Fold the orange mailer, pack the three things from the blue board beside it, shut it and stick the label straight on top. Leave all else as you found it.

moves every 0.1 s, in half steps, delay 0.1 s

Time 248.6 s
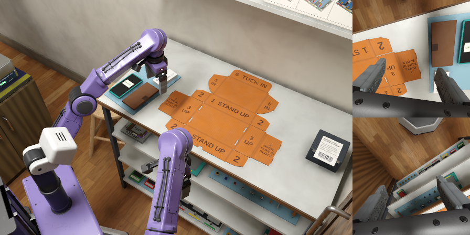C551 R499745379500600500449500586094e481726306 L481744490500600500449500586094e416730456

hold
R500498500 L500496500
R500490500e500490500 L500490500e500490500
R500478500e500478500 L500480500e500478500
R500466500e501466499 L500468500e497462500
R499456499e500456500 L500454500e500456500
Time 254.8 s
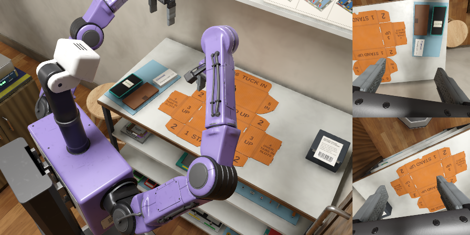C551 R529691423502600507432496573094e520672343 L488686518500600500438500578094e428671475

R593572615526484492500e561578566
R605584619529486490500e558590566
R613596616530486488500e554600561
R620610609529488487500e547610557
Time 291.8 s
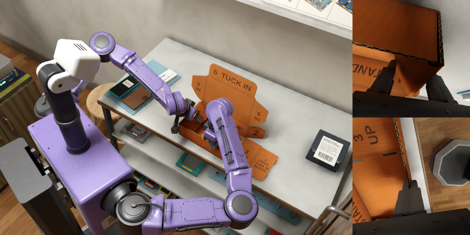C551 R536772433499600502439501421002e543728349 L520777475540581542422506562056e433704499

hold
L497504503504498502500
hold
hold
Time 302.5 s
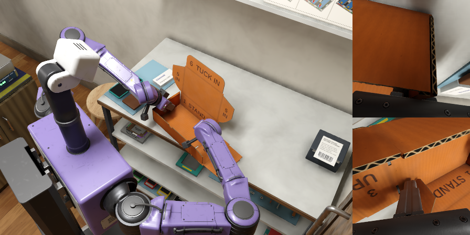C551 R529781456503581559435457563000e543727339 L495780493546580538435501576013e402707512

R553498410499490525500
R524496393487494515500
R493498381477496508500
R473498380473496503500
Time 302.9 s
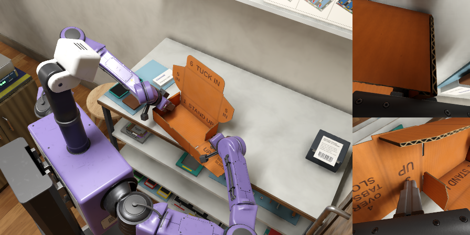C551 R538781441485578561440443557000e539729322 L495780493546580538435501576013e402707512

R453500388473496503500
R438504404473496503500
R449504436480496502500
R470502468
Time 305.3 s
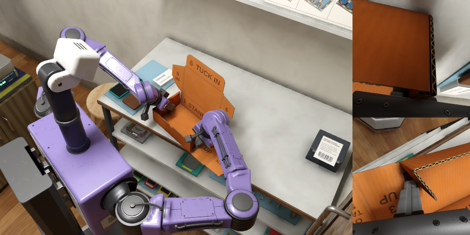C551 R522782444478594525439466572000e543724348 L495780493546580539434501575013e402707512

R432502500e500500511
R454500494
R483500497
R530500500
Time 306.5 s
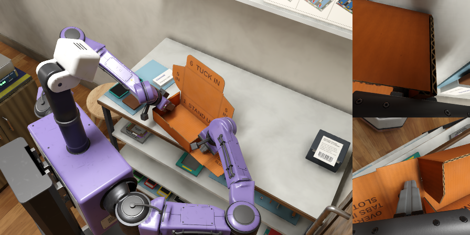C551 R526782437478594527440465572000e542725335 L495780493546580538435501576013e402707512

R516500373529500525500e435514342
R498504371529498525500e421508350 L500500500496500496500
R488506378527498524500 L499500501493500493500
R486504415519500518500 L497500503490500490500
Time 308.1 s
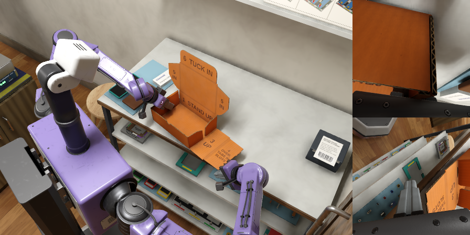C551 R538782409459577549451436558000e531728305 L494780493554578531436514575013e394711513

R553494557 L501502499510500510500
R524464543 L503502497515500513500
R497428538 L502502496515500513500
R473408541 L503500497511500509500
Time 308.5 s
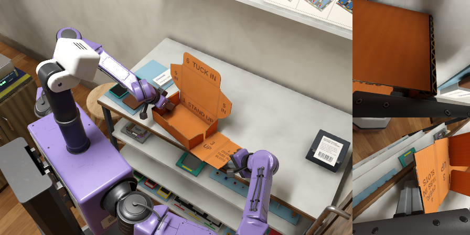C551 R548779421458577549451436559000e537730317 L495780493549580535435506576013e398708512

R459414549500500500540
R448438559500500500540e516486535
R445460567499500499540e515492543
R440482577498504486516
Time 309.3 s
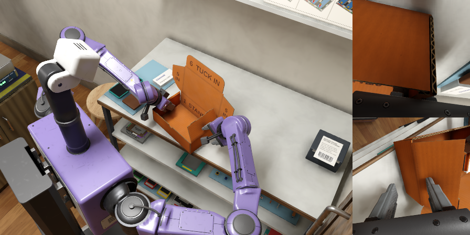C551 R531765444474583549443446562056e542722332 L495780493546580538435501576013e402707511

R479518542497510462500e504480548 L500500497
R496524520497510465500
R503522509497508467500
R505522506496508469500
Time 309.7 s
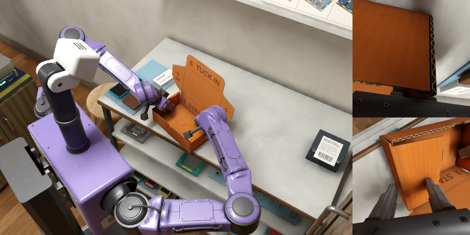C551 R527767451494587548437459566056e543718341 L495780493546580538435501576013e402707511

R505522506496508469500
R505522506496508469500
R507522505497508470500
R507524502495506472500
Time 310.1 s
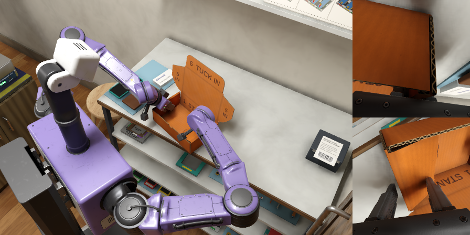C551 R527771452515588546434474570056e542715346 L495780493546580538435501576013e402706511

R510524499495506472500
R513522496495506472500
R516524494495508472500e499504525
R519526488496510469500
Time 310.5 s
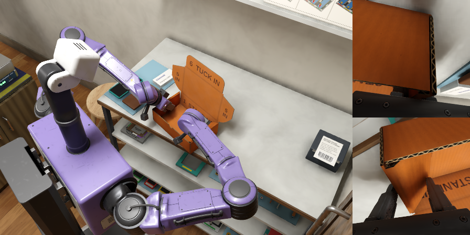C551 R529775452531584544433487573056e542714351 L495780493546580538435501576013e402706511

R522528485496508469500
R516520488495506477500
hold
R503502497499502496500
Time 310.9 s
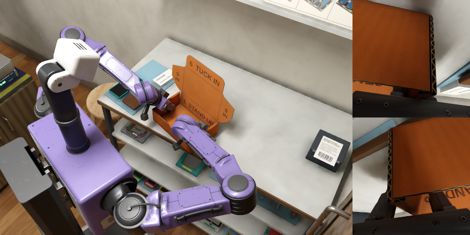C551 R532779450546579540435499576056e542714354 L495780493546580539435501576013e402706511

hold
hold
R501500499500500500460
R500500500500500500460
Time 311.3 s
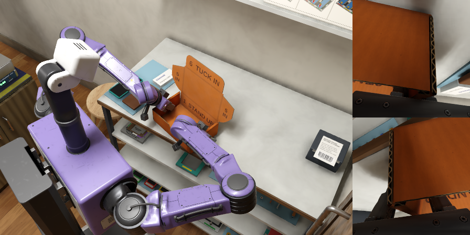C551 R532779450547579540436500577055e542714355 L495780493546580539435501576013e402706511

R501500499500500500460 L500500500501500499500
R504504496499500499490
R501502499497500500493
R501502499497500500494
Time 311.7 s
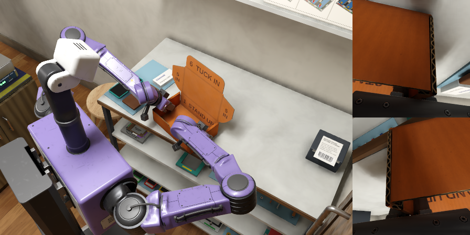C551 R532779450547578540435500576013e542714355 L495780493546580539435501576013e402706511

R501502499499502501493
hold
R501502499
R501510499
R501520499500502500509
R501530499
R501534499
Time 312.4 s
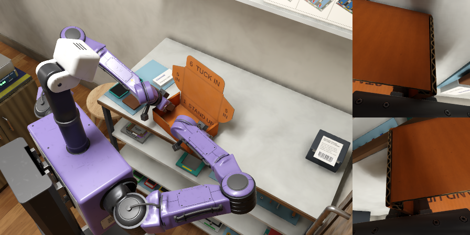C551 R532779450547579540435500576014e542714355 L495780493545580539435501576013e403706511

R501532499
R503530497 L503498503
hold
L503498503
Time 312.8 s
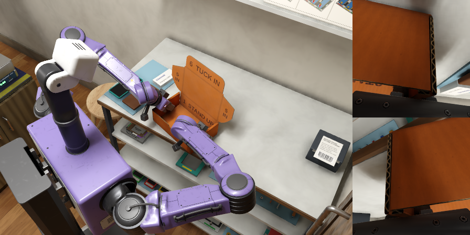C551 R532780450546580539435500576014e542714355 L495780492545580539434501575013e403706511

hold
hold
R521504508502502496512 L518498511
R538484514 L535498517
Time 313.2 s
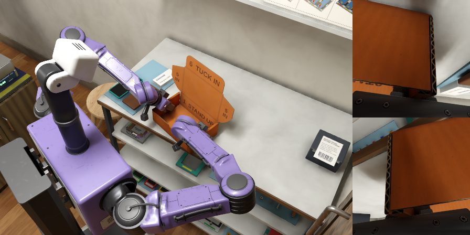C551 R532780450545580539435499576014e542714355 L495780492545580539434501575013e403706511

R554470523503500494500e500498494 L550498525500500497500
R551458523503498497500 L549500523
R522440507498496513500 L532500514e520508498
R496422487492496527500 L514496506500500497513
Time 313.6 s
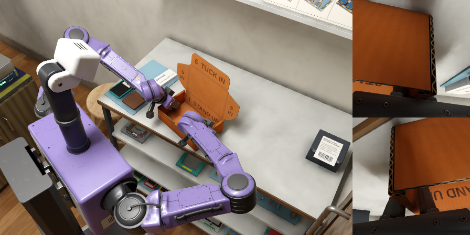C551 R539777453546580539435500576026e542714355 L501780496546580539435501576013e406706511

R489414467489496538500 L501476501
R498420450486494543500 L500450500500500500500
R517430436486494546500e498490436 L499420499493498507500
R531436428486494546500e498498439 L493406495485494516500
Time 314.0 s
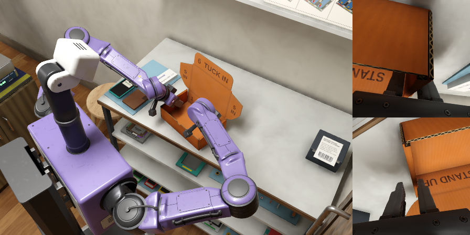C551 R539764449530589535434493575026e541708348 L503777497546580538435501576026e406706510

R538440424484494545500e496500446 L465414492479492522500
R538442424484494545500e495496456 L431436490475492526540
R535440423484494545500e494494467 L406464511475492526540
R532442426486494543500e494492473 L398484532473492527540
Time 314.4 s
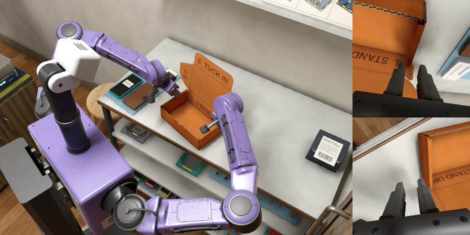C551 R544754438507596528435483574026e540708338 L500763496538587533432502573026e401699509

R523458449490496531500e496494487 L397508541473492527524
R514480474494496517500 L397526539472492529500
L396544526475492529500
L399556520475492529500
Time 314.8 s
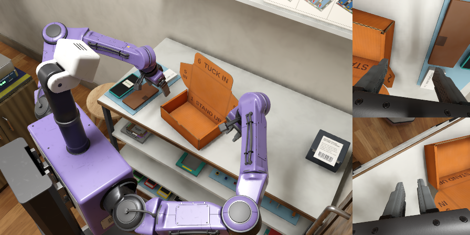C551 R549745426484596521437474573026e540707335 L481761501521596518428503570086e388701510

L410566529476492527500
L425566542476492527500e470540506
L452550536482494519500e486530505
R500502500 L477526522
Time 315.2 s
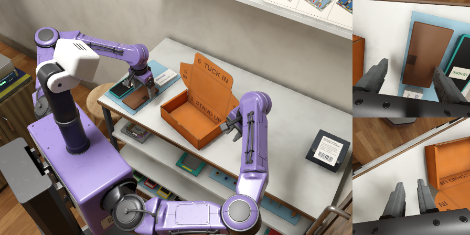C551 R549745426483597520437474573026e540707335 L465771506505600504425501566086e379707511

hold
hold
L499500499
L500502500
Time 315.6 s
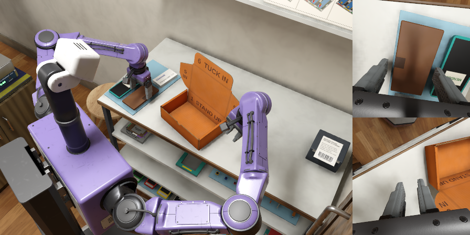C551 R549745426483597520437474573026e540707335 L462775509501600499424501565086e378710511

L500506500
L500510500500504500500
L499512499
L497514500500506500500
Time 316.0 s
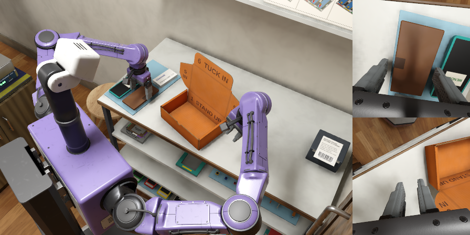C551 R549745426483597520437474573026e540707335 L462776509501600500424501565086e378710511

L497514500
L500516500
L500514500
L500514500
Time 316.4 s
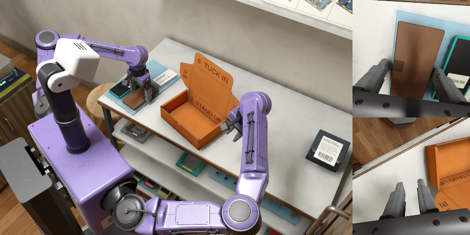C551 R549745426483597520437474573026e540707335 L462778509501600499426501567086e378710511

L500514500
L500514500
L500514500
L500510500
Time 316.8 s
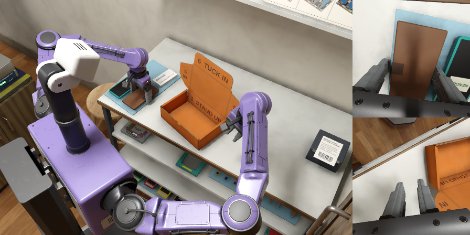C551 R549745426483597520437474573026e540707335 L462781509501600499426501567086e379711511

hold
hold
L500500500500500500497
hold
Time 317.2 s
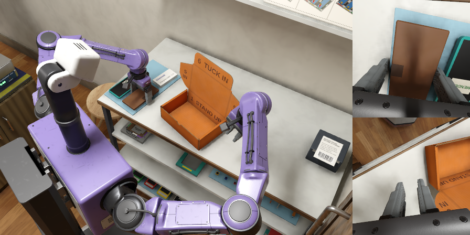C551 R549745426483597520437474573026e540707335 L462782509500600500426501567086e379711512

L500500500500500500497
L500500500500500500497
L500500500500500500497
L500500500500500500497
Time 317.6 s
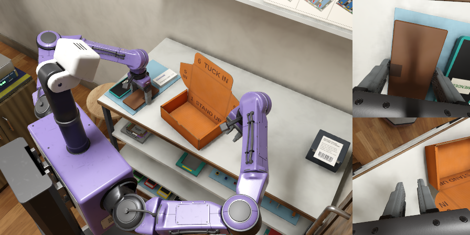C551 R549745426483597520437474573026e540707335 L462782509500600500426501567080e379711512

L500500500500500500497
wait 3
L501472499
L504444496500504500500
L516422485501522499500
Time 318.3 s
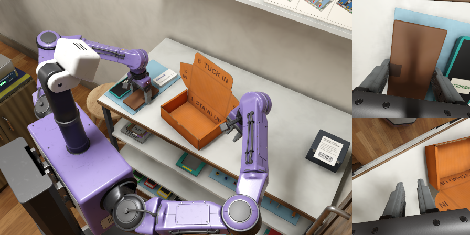C551 R549745426483597520437474573026e540707335 L462782509500600500426501567077e379711512

L527422473500542500500e524470497
L538428465501556501500e537470499
L545438461501564501500e545472499
L552450462500566500500e555474498
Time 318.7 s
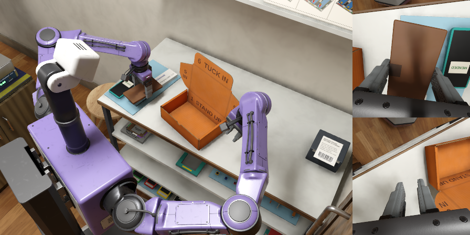C551 R549745426483597520437474573026e540707335 L465770506501600500437501578077e382706511

L559462464500566500500e564480498
L566478463500566500500
L571490459500566500500
L571498453500566500500
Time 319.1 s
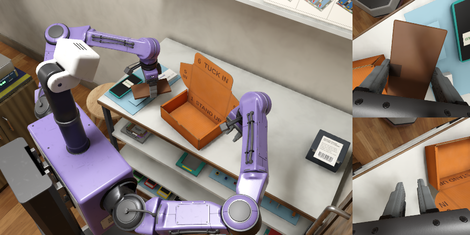C551 R549745426483597520437474573026e540706335 L476761499500600500477500597077e392702511

L570500449500566500500
L567502449500566497500e573506490
L566502447500566497500e574514489
L566502450500566497500e573520487
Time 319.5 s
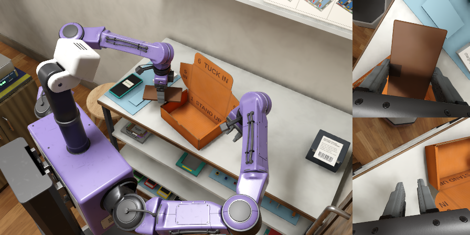C551 R549745426483597520437474573026e540706335 L488761490500600500517500599077e406701509

L567502449500568500500
L568502447500568500500
L570502446500564500500
L570506449500552497500
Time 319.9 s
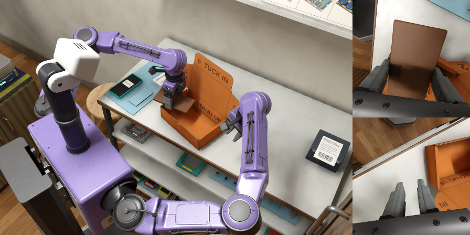C551 R549745426483597520437474573026e540707335 L500761482500600500555500584077e420704506

L567510454500538497500e571520467
L562514461500522497500e563524468
L555516468e554518469
L538512479
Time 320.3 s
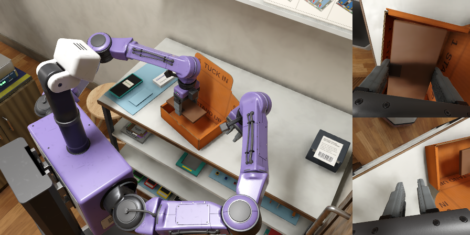C551 R549745426483597520437474573026e540707335 L512762473500600500575500566077e432707500

L519506491
L504502499500500500500
hold
hold
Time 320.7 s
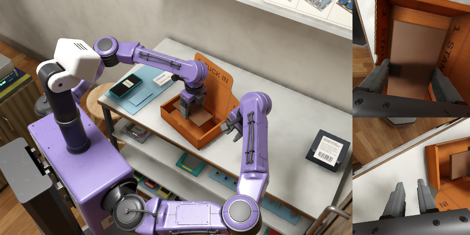C551 R550745426483597520437474573026e540706335 L517764471500600500576500565077e437708498

L500538503
L498574504500502500500
L498598504e504554510
L498592504
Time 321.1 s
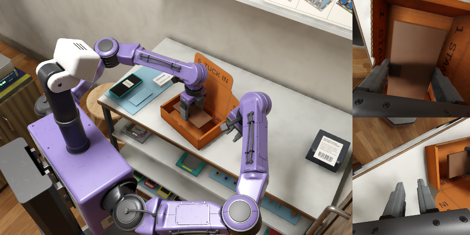C551 R549745426483597520437474573026e540706335 L517770471500600500576500565077e437710498

L499572501
L499546499
L500522497
L499508499501500499510
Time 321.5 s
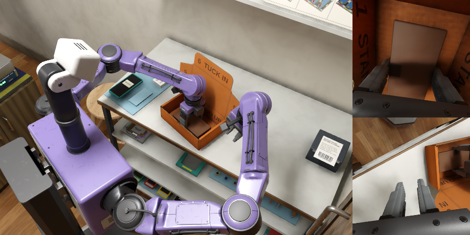C551 R550745426483597520437474573026e540707335 L516783472500600500576500565077e438717499

L500502500
hold
hold
L500492500500498500500
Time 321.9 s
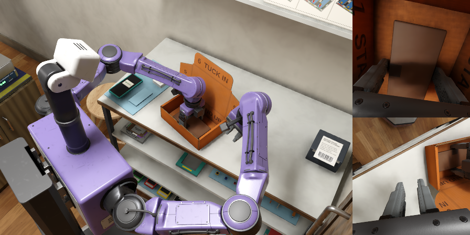C551 R549745426483597520437474573026e540707335 L516784472500600500576499565087e438718499

L500454500500482500500
L497412500500464500500e492450497
L490380501500450500500e483430497
L477380505500444500504e472426499
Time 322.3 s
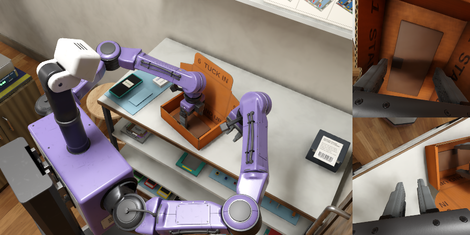C551 R550745426483597520437474573026e540707335 L517778472501600500570499571087e437714499

L448408524499442501500e447436516
L422444548499442501500
L408476574499442501500
L407492591499444501500e396486544
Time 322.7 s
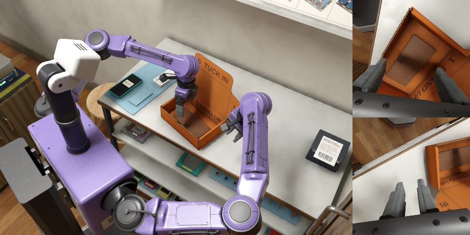C551 R550745426483596520437474573026e540707335 L507760476501600500538499592091e429703501

L410500600499444501500e398498540
L411504601499444501500e398506534
L411506601500444500500e397506527
L407508597501444501500e397512522
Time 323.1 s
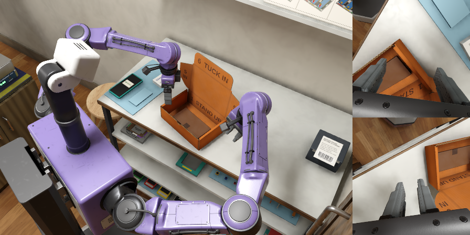C551 R549745426483597520437474573026e540707335 L494760491501600500510500600091e411701508

L399514588501444501500
L390520575500444503500
L383526562499444501500
L379528555499444501500
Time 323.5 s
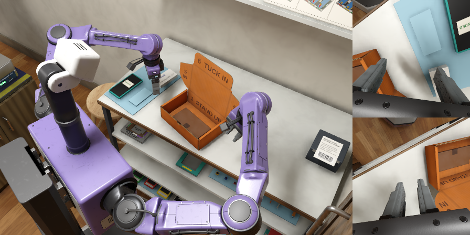C551 R549745426483597520437474573026e540707335 L474762507501600500472500596091e392703511

L381532554499444501500e383552491
L383540556500444503500e392562486
L397554565500444503500
L414562569500446503500
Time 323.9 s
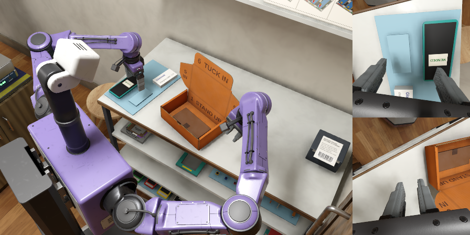C551 R549745426483597520437474573026e540707335 L454767517501600500442501581091e372711510

L444550552500462503500
hold
hold
hold
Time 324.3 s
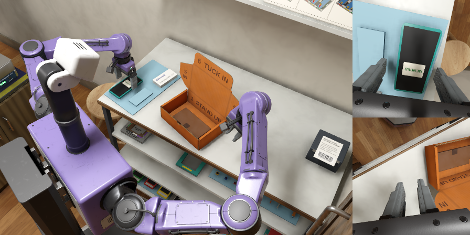C551 R549745426483597520437474573026e540707335 L445775525500600499426501567091e363718507

hold
L493500504
L488502508
L488508508
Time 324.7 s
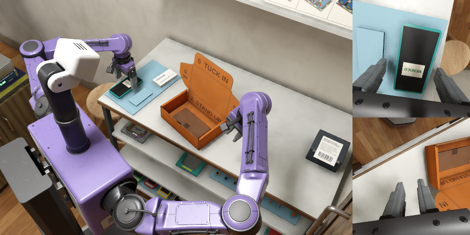C551 R549745426483597520437474573026e540707335 L444775525500600500426500567091e362718507

L493516504
L499524501
L500528500
L500528500
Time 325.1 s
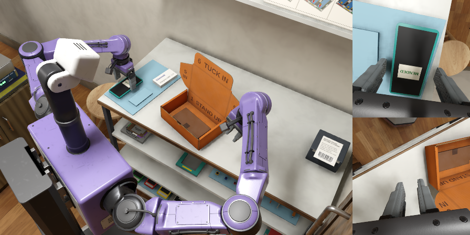C551 R549745426483597520437474573026e540707335 L443777526500600500426500567091e361720507

L500526500501498499500
hold
L500508500
hold
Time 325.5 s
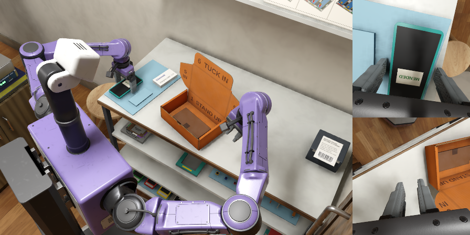C551 R549745426483597520437474573026e540707335 L443782526500600500426500567091e361720507

hold
L500500500500500500497
hold
hold
L500500500500500500497
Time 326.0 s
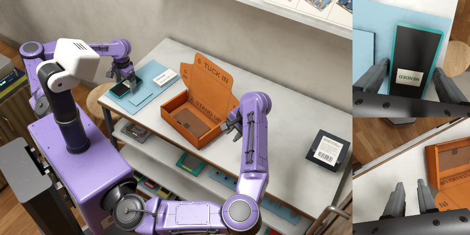C551 R549745426483597520437474573026e540707335 L443782526500600500426500567088e361720507

hold
L500500500500500500497
hold
L499500499500500500497
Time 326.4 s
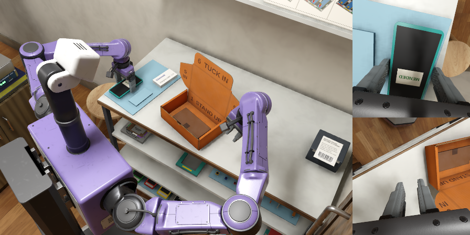C551 R549745426483597520437474573026e540707335 L443782526500600500426500567082e361720507

hold
L500498500500500500497
hold
L500500500500500500497
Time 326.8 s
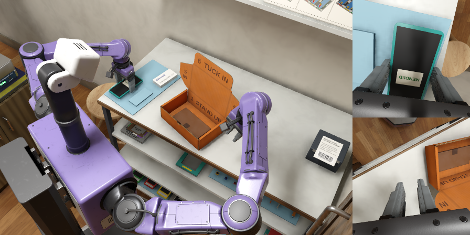C551 R549745426483597520437474573026e540707335 L443782526500600500426500567076e361720507

hold
L500500500500500500497
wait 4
L501472499500502500500
L504442496500506500500
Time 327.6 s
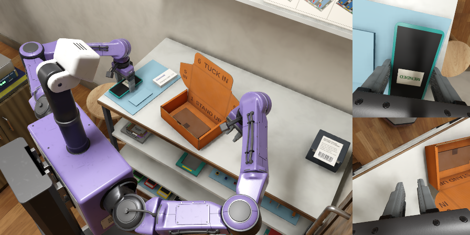C551 R549745426483597520437474573026e540707335 L443782526500600500426500567074e361720507

L523416484500522500500
L542410469500540500500
L563418456500556500500
L574430445500564500500
